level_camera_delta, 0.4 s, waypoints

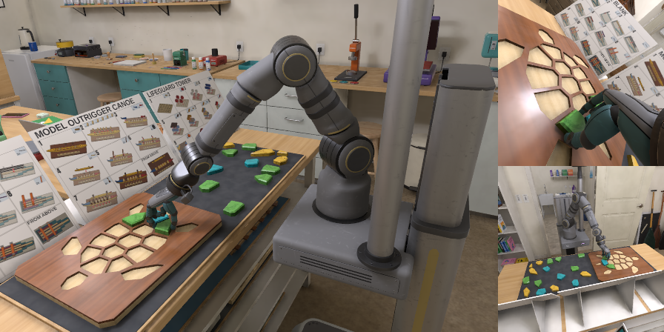R -244 546 793, 0 100 1, -99 0 13, 23, tips 13 14 105, 13 63 105, 6 38 53. Base. Camera 589, -2 44 90, 100 4 0

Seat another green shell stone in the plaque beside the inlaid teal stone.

R500492500500500500504t500497500i500503500m500500500 B500500500
